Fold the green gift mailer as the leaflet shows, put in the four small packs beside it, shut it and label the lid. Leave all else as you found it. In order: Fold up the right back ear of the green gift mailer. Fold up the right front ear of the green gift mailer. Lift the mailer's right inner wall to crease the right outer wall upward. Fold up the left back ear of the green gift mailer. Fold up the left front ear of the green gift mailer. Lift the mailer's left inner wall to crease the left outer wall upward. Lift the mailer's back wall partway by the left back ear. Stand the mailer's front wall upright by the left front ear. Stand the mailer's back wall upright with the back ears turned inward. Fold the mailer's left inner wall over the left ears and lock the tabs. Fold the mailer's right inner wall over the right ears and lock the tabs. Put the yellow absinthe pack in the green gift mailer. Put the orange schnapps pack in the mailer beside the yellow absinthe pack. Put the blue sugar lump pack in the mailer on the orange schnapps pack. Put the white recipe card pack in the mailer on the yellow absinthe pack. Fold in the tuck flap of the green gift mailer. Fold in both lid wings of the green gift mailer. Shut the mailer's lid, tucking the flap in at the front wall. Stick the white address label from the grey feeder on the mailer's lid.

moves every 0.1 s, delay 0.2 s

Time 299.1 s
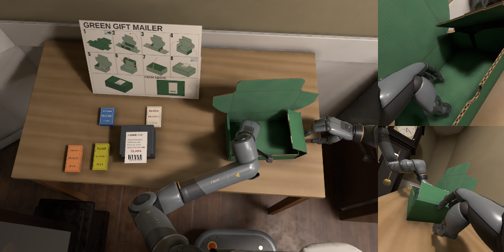C569 R604791350428569498435434538021t516520623i526572625m506544575r487540566e645759258 L549799351501600501468501405037t515491623i527419624m506456573r487460565e463756280

R482486504504495501500i500502500
R479486503503496499500
R477491501503497495500
R476495500503498491500i500500499
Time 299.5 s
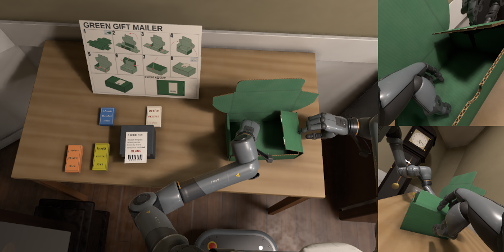C569 R597785351427568497434429524022t516520623i526573625m506544575r487540566e642759263 L549799351501600501468501405037t515491623i527419624m506456573r487460565e463756280

R480500500502498486500
R486503500502497484500
R491505501503497483500i500499500
R493505501502498482500t501506500i500494500m500500499r500500499
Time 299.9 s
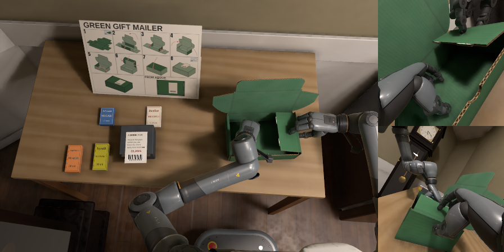C569 R589783350439579498422440518022t516520623i526573624m506544575r487540566e643759263 L549799351501600501468501405037t515491623i527419624m506456573r487460565e463756281

R494505501501499482500m500500498r500500498e510489505
R495505502501500483500i500494499m500500497r500500497
R495505502500501483500t501506499m500500497
R495506502499503482500i500496499m500500497r500500498
